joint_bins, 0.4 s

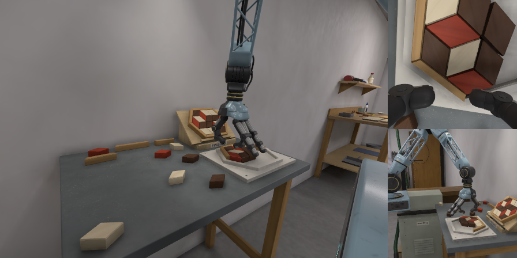R joints -6 32 -39 121 33 38 125, 550 -237 71, 0 0 -100, -100 1 0, 40, tips 0 -33 158, 30 124 157, 0 31 160, -30 125 157. Torso joints 506. Base. Camera 183 343 295, 68 -69 -24, -70 -71 7

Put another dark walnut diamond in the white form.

102 135 137 115 125 130 140 67 128 128 128 128 128 128 128 128 128 128 128 128 128 128 128 128
